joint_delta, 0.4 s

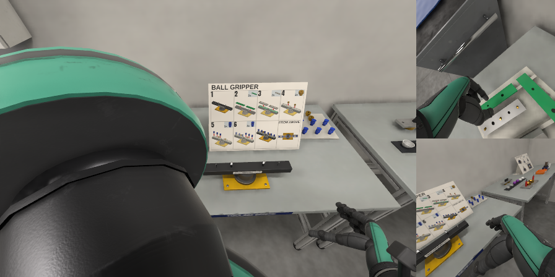R joints -7 12 -26 121 26 -53 44, 383 45 176, -1 76 -65, 100 2 0, 96, tips 15 -12 123, 21 106 124, 4 106 125, -13 107 122, -28 104 102. L joints -19 38 59 70 23 -94 89, 109 730 71, 35 -23 -91, 77 -49 41, 10, tips 15 -29 125, 15 -64 126, 6 -44 75, -10 -40 66, -21 -39 59. Torso joints 435. Base. Head 58 46. Camera 44 69 636, 37 59 -72, 85 -53 0

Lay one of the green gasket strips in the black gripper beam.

Rt500500500m500500500r500500500 L535502490421499550503505t500503500i500496499m500500500r500500501l500500500 B500500500
